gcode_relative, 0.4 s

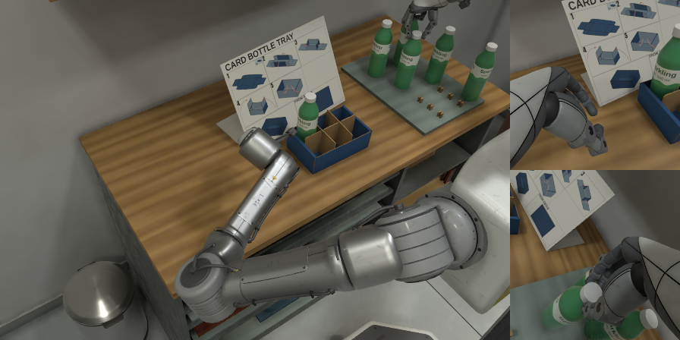R 717 -517 228, -1 0 -100, 79 61 -1, 24, tips 15 27 134, 26 67 136, 7 67 135, -11 44 67. L 609 144 141, -1 -42 -91, -100 3 0, 6, tips 17 -35 122, 18 -66 123, 7 -47 80, -11 -43 71. Base. Camera -117 688 1115, 54 -37 -75, -56 -83 1

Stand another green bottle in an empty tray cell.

T1 G91 G1 X-14.1 Y28.2 Z42.8 A0.0 B0.0 C0.0 S8.5
T1 M100 (thumb) 0.6 7.0 -3.2
T1 M100 (index) -0.7 -3.3 -1.6
T1 M100 (middle) -0.6 -2.1 -0.6
T1 M100 (ring) 0.0 0.5 -2.7
T2 G91 G1 X-0.1 Y-0.1 Z0.1 A0.0 B0.0 C0.0 S6.0
